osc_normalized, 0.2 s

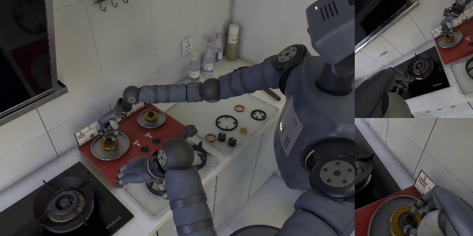R 738 -247 121, 3 29 -96, 99 -12 -1, 13, tips 15 28 124, 16 68 125, 7 43 71, -10 40 63, -21 40 57. L 494 150 365, 0 0 -100, -91 41 0, 96, tips 15 12 123, 21 -106 124, 4 -106 125, -13 -107 122, -28 -104 102. Base. Camera 357 603 1026, 8 -73 -67, -100 -8 -3

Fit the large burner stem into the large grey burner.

[0.000, -0.001, 0.062, 0.000, 0.000, 0.000, 0.43, -0.001, -0.014, 0.002, -0.003, 0.008, 0.002, 0.000, 0.000, 0.000, 0.000, 0.000, 0.000, 0.000, 0.000, 0.000, 0.000, 0.000, 0.000, 0.000, 0.000, 0.000, -1.00, 0.000, 0.000, 0.000, 0.000, 0.000, 0.000, 0.000, 0.000, 0.000, 0.000, 0.000, 0.000, 0.000, 0.000, 0.000, 0.000, 0.000, 0.000]
